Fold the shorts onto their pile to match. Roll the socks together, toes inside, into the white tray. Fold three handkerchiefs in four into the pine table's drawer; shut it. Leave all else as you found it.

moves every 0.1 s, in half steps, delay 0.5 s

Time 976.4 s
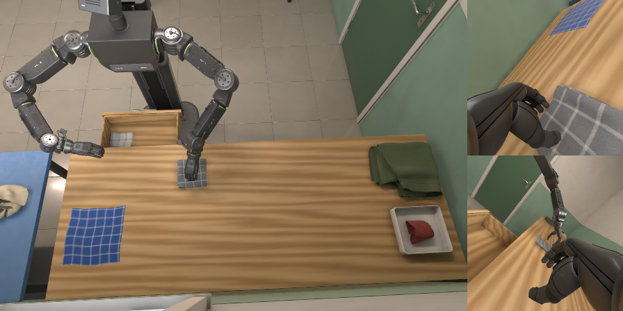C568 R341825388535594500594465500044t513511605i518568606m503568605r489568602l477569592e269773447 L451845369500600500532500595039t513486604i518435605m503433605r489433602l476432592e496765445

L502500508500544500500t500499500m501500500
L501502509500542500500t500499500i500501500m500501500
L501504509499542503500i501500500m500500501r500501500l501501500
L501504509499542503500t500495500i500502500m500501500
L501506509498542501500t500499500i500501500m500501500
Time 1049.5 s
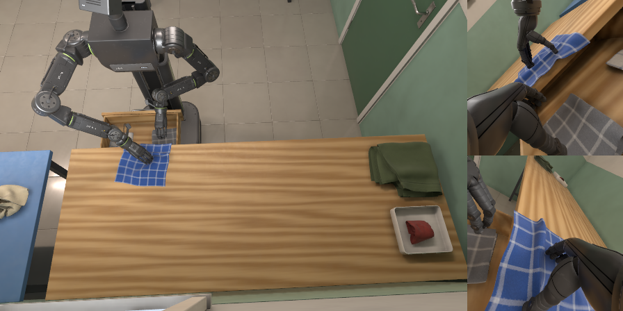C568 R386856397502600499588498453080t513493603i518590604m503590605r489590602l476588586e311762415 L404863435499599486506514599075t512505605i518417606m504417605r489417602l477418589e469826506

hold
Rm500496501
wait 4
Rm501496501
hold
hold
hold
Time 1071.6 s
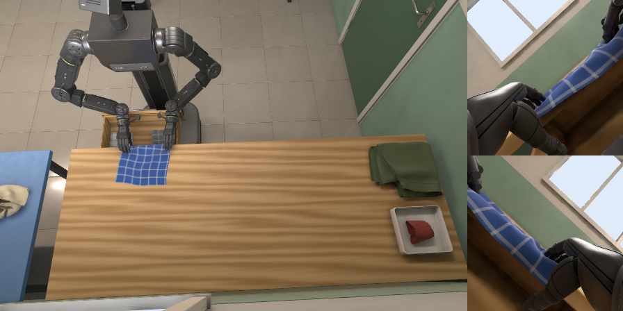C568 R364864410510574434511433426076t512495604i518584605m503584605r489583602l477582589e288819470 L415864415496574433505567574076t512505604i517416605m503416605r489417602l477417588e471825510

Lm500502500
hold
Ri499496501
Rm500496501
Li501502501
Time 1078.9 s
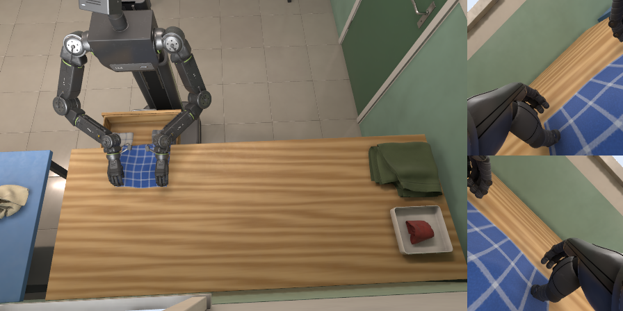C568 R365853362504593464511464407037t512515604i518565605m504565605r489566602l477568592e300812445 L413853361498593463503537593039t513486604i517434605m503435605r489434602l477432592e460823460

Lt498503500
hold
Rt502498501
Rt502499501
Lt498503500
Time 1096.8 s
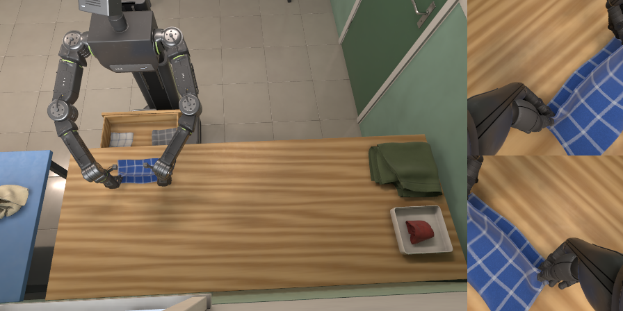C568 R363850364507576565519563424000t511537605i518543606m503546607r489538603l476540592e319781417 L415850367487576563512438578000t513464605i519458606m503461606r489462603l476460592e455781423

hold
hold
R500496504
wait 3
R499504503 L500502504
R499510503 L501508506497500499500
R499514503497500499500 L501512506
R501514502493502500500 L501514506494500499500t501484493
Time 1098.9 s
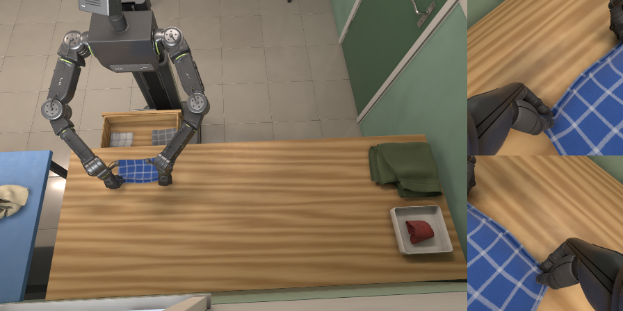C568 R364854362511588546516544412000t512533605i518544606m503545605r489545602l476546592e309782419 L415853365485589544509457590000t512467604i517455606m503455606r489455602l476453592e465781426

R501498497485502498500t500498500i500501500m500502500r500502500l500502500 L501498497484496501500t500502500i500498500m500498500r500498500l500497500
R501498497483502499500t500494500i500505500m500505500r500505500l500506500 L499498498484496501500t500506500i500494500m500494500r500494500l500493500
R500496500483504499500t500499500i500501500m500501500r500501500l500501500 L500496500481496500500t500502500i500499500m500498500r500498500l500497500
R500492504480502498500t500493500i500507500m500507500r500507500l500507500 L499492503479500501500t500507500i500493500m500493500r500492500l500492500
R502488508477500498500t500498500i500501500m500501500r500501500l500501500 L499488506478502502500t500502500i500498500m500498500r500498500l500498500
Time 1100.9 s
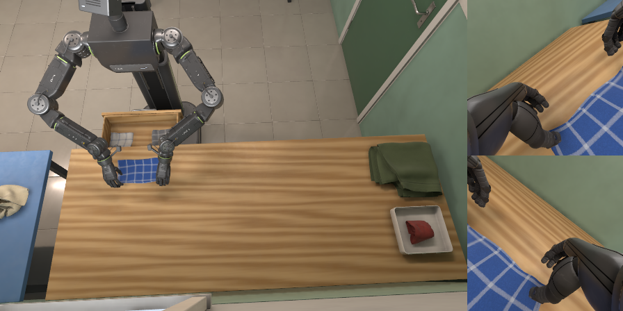C568 R365847361518598497517494402043t513511605i518567606m503568605r489568602l477570592e293782427 L414846363482598495509507599044t512489604i518433605m503432605r489432602l476430591e480781435

R504508526474500495500 L497510525472500503500e511540533
R502510522474500495500 L498512523474498504500
R501514516479500496500 L497516518479498504500
R500520512486502497500 L499522514
R501522509492502498500 L499524510491500501500
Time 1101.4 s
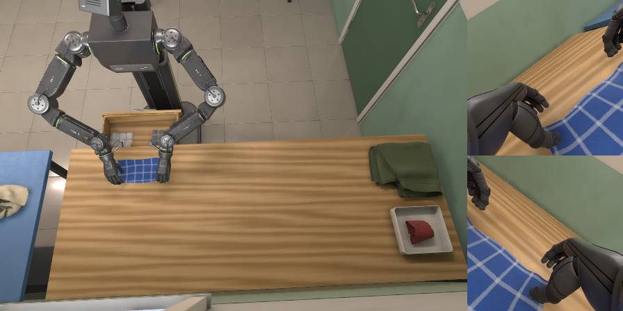C568 R366848366521596482516479404044t513511605i518567606m503568605r489568602l477570592e290787431 L413848367481596480508522597044t512489604i518433605m503432605r489432602l476430591e483787440

R499522510494500499500 L500522507494500501500
R497514514494500499500 L498514501496504500500
R493506519496498498500 L493506493496510500500
R490502525497498499500 L486502481498516501500
R486502530497496499500 L478502469500518500500
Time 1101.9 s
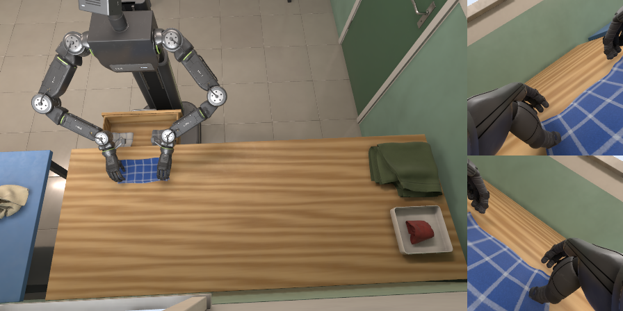C568 R366852368523592469514465407044t513511605i518567606m503568605r489568602l477570592e289794436 L413851370479592467507535593044t512489604i518433605m503432605r489432602l476430591e484794445

R484500531t499497500 L475502464500518500500
R485500533497496499500t499496500 L472502463500518500500
R489500532 L470500467500518500500
R493500530497496499500t499495500 L471500468500518500500t500502500
R496500528 L470500471498516501500
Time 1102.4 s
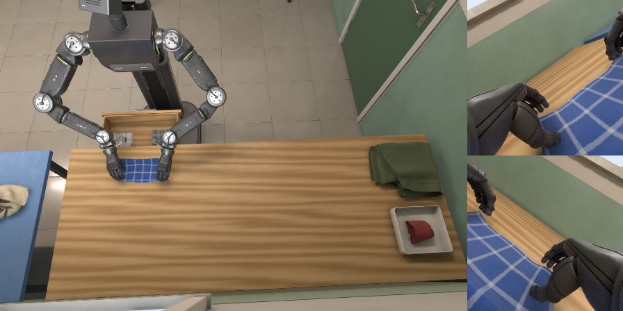C568 R365853372524591467515463408041t513513604i518567606m503568605r489568602l477570592e287796439 L411853368477591466512537592043t512488604i518433605m503432605r489432602l476430591e483795445

R498500527497496499500t499495500 L470500474498516501500
R498500527 L470500474498516501500
R499502524499496498500e490496506 L468500475499516498500t501502501
R498502523499496498500 L469500477499516498500
R499502522 L467502478500516500500
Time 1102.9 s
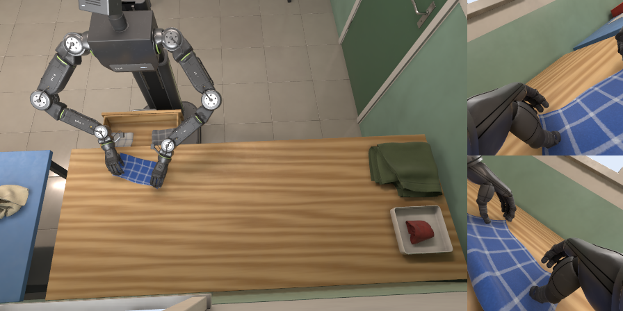C568 R362853378525590466517461410042t513513604i518567606m503568605r489568602l477570592e283797443 L405853361473591470524536590043t512488604i518433605m503432605r489432602l476430591e478793439

R502502522498496501500 L467502478500516500500t500502500
R504502521498496501500t500495501 L466502479500516500500
R505502520497496499500 L464502480498516501500
R504502518 L462502481498516501500
R505502520499498498500 L464502484498514501500t500502500
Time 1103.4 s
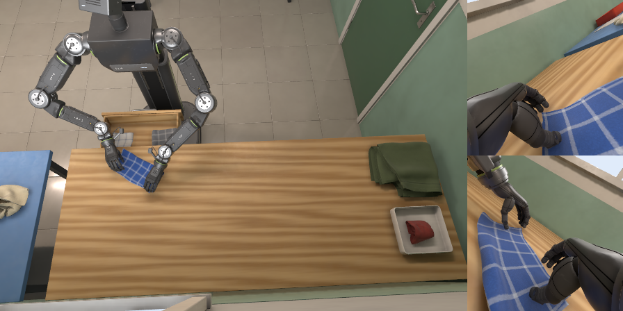C568 R362853383527590465519460411043t512512604i518567606m503568605r489568602l477570592e280796446 L399853356469591473535537586044t513489605i518433605m503432605r489432602l476430591e472791434

R507502519499496498500t500494500 L464502487498514501500
R509502518 L462502488498514501500
R509502518497496499500t500494500 L460502489500516500500
R511502517t500494500 L459502490500516500500
R511502517497496499500 L460502492500514500500
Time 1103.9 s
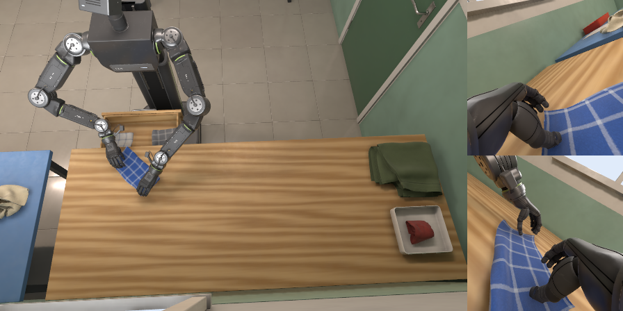C568 R363853387528589464521458412042t512512605i518567606m503568605r489568602l477570592e279797448 L392853351466591477545537582044t513489604i518433605m503432605r489432602l476430591e464787428

R511502517t501493500 L461502494498514501500
R511502517 L460502496498514501500
R512502519497498499500t501494499 L460502499498514501500
R512502519497496499500t501494499 L457502503500514500500
R510502520 L458502507500514500500
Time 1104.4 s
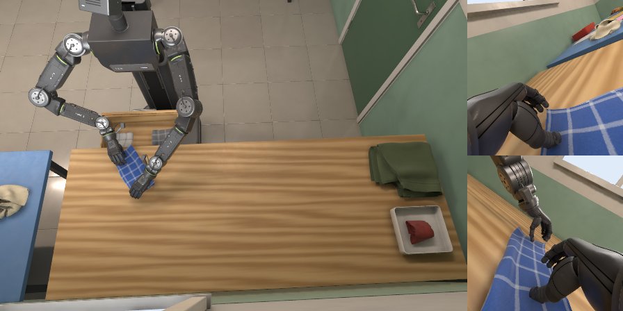C568 R364852390529589464523457413043t512512605i518567606m503568605r489568602l477570592e279798449 L384853349464591482553536576044t513489604i518433605m503432605r489432602l476430591e454785424

R511502521 L457502510498514501500
R512502523500496500500 L462502514498514501500
R513502525499496498500 L467502518498514501500
R511502526t501496501 L474502523500512500500
R511502529t501497501e502506503 L479500527500510500500t501502501
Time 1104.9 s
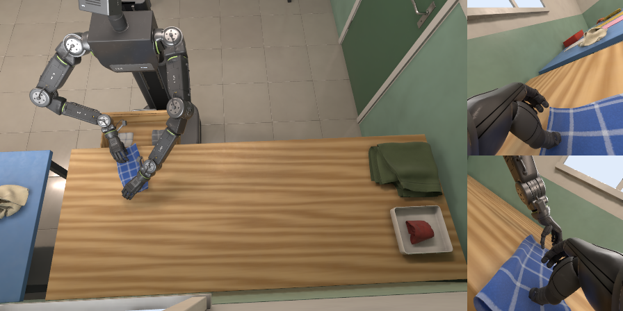C568 R366852393530588463524455414045t512510604i518567606m503568605r489568602l477570592e279799450 L375853348462591485561536570044t512489604i518433605m503432605r489432602l476430591e445783422

R512502530498498501500e504506502 L483500529
R511502529e504504502 L489500528498506501500
Rt500496500 L494502520
R505502511500500500500 L498502513t501503500
hold
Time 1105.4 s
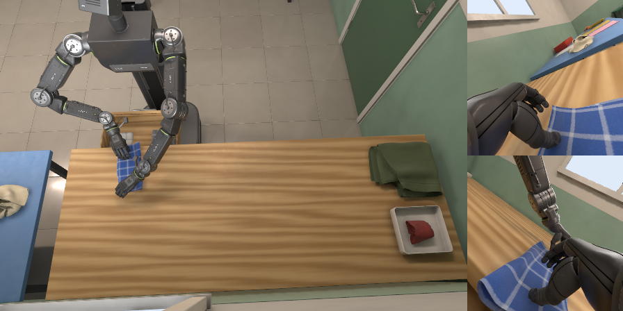C568 R368852398532587463526455415045t513510604i518567606m503568605r489568602l477570592e279800451 L368853351461592489568536564044t512489604i518433605m503432605r489432602l476430591e438783421

hold
Lt501504500
Lt501505500
R501498502t499495500 L501496502
R502492503498500501500 L502490503502500499500
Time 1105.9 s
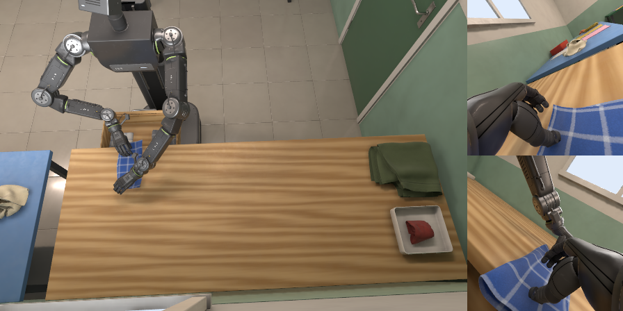C568 R370852402532587463526454415044t513511604i518567606m503568605r489568602l477570592e279801452 L366853355461591490570537561042t512487605i518433605m503432605r489432602l476430591e440783421

R500484504497502502500 L503482505502502499500t501505499
R500478504495502503500 L504474507503502498500
R500478507496504505500t500501500i500501500m500501500r500501500l500501500 L510468508502504496500t500498500
R501482509493506504500t500503500 L514466510501508494500
R501488516491508505500t500501500i500503500m500503500r500503500l500503500 L526462515499512494500
R500492526487508506500 L542460523496516493500t499498500
R500494538485510507500t500497500i500504500m500504500r500504500l500503500 L565456533495518491500
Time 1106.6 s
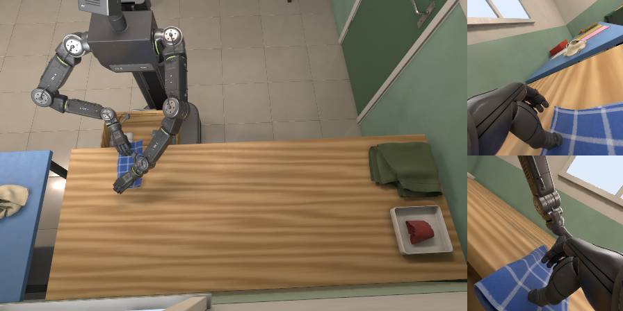C568 R370851402531587462526454415048t512507605i518567606m503568605r489568602l477570592e279801452 L366851356461592491571536561047t513492604i518433605m503432605r489432602l476430591e441781421

R500496545485510507500l500502500 L582456541495520491500
R501498544487510506500t500496500i500504500m500504500r500504500l500503499 L589456546496520493500
R501500539489510505500 L590460548494520494500
R501500532489508505500i500503500r500503500l500502499 L587466545495520496500
R499502529490508504500m500501500l500503499e509526525 L585470546495520496500e578472532
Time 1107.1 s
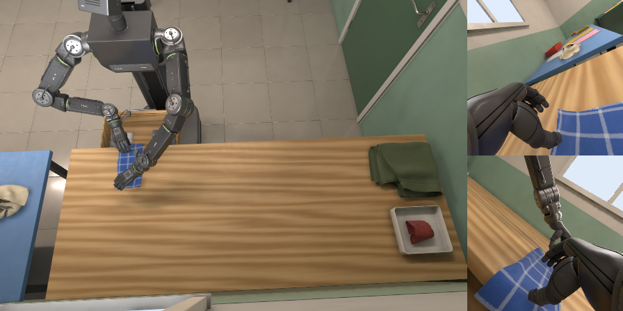C568 R369848406525585454524448418050t512508605i518570606m503571605r489571603l477573592e280803454 L372843359465594493577533554044t513489605i518433605m503432605r489432602l476430591e449770419

R500506526492506502500t500498500m500502500l500504499e508526528 L584474545496518498500e575476534
R500508523494506501500i500501500e507526531 L582474546494518499500
R501512521494506501500i500501500r500502500l500503499e509524530 L583476547494518499500
R500514519492506502500e511522529 L583476547494518499500
R499516517492506502500t500498500i500502500m500501500l500502499e512522528 L582480546494516499500
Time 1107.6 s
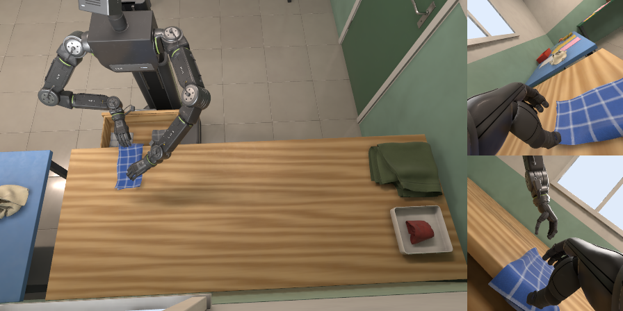C568 R369848413519582445520442421058t512504605i518575606m503575605r489575603l477574592e281808459 L391835368468595493585532542044t512489604i518433605m503432605r489432602l476430591e468760424

R499516514492506502500e512522528 L579480545496518500500
R500518512494506501500m500502500r501501500e514522527 L578482543496518500500
R500520507494506501500e514520527 L578482543497520499500e551494548
R499526506493506500500i500501500e515520524 L577482542498520501500e550504551
R499530503493506500500e517520524 L578484543498522501500e549512552
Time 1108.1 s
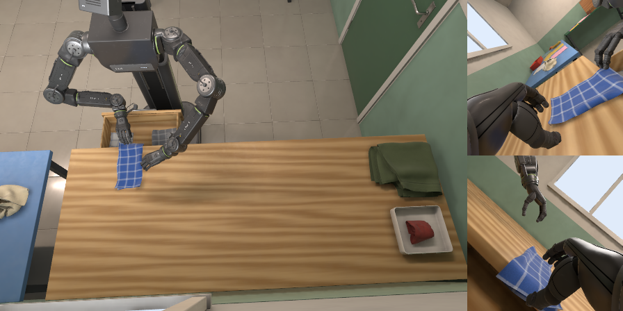C568 R368850417516579441518439423061t512503605i518576606m503576605r489577603l477578591e283813464 L406831377468595492590532531044t512489604i518433605m503432605r489432602l476430591e480756431

R499532503494506499500t501499500r500501500l499503499e516518523 L572486540501522502500e541512548
R498528501e515516524 L564488536501520502500e531510539
R498522501497504499500 L546492525e521508527
L526496515500508500500e511508514
hold
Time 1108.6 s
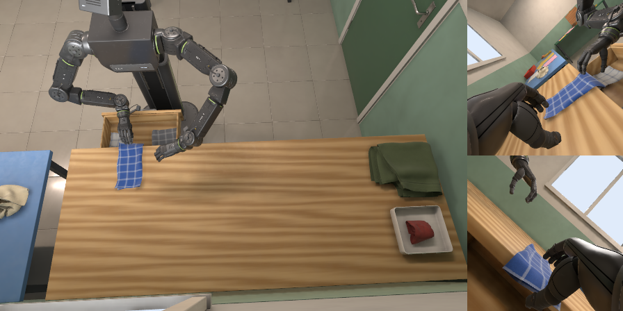C568 R368855418512576436515435425065t512501605i518578606m503578605r490578603l478577591e286818471 L424826387467594494593534516044t512489604i518433605m503432605r489432602l476430591e495754444

hold
hold
hold
hold
hold
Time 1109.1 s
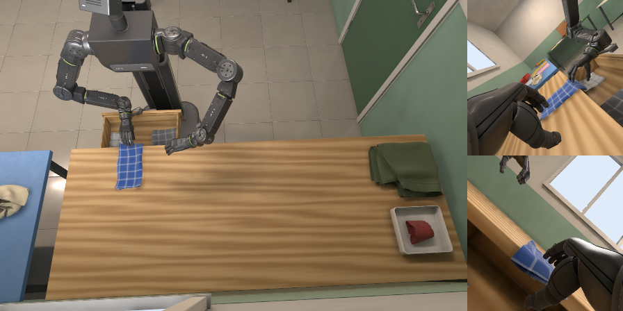C568 R368859418511575434512434426065t513500605i518578606m503578605r490579603l477580590e288820474 L433825392465594497594535507044t512489604i518433605m503432605r489432602l476430591e499756449

R498500501
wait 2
R497504495497502499500t500499500i500501500m500501500
R496506486493502500500m500502500r500501500l500501500e508506509
R495508477490504499500e512510512
R495510473490504499500t500499500i500501500e515512512
R494508471492506498500e514512508
R496504470493506500500e515512505
R497500469494506499500e517510504
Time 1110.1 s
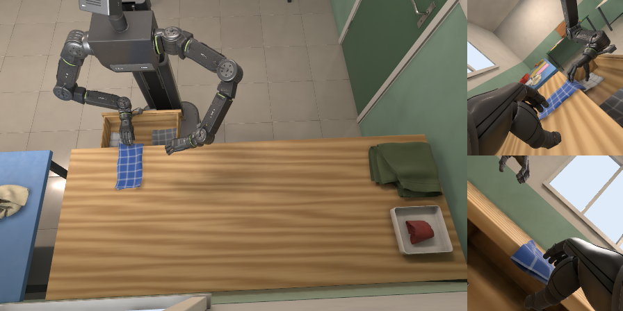C568 R368860417510574433512433427067t513499605i518579606m503579605r490579603l477580590e289820475 L433825392466594497594534507044t512489604i518433605m503432605r489432602l476430591e499756450

R499498468e515510502
R499496472497504499500
R498496478497504499500i500501500
R500492488496504500500i500499500
R500490496493502500500t500501500m500499500
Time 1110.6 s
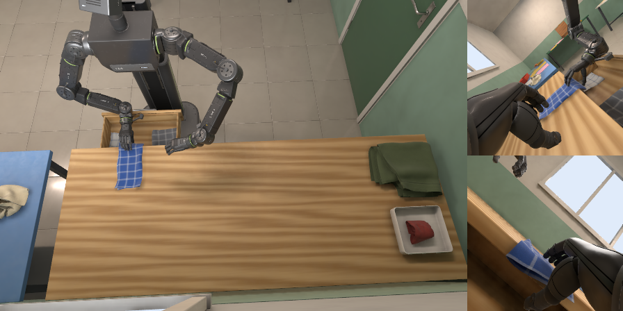C568 R367861411509570429509429431069t513498605i518580606m503580605r490580603l477580590e291822476 L433825392466594497594534507044t512489604i518433605m503432605r489432602l476430591e499756449

R498488501493500500500t500505501
R498486504492500498500t500501500r500499500
R499486506493500500500t500504500i500499500r500495500l500497501
R500486507493500500500t500499500m500499500r500499500l500499500
R499488510493500500500t500503500i500499500r500495500l500497501
